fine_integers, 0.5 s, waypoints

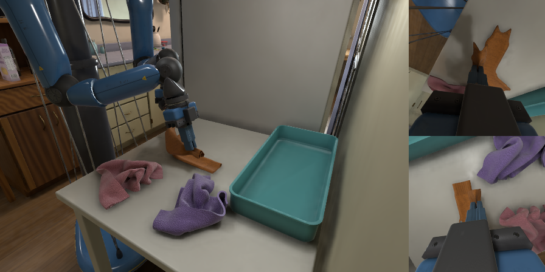R 475 -43 885, 31 -2 -95, -9 -100 -1, 3. L 310 63 883, 11 -18 -98, 87 49 1, 3. Base. Camera 824 -530 1218, -47 76 -45, 85 53 0
47480,-4349,88460,30932,-1437,4908,309,31048,6266,88277,14916,25503,-1451,290,0,0,0

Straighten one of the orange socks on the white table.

49492,-1877,83455,30840,-1499,4922,299,33140,8857,83344,15014,25519,-1544,271,3,-6,-3
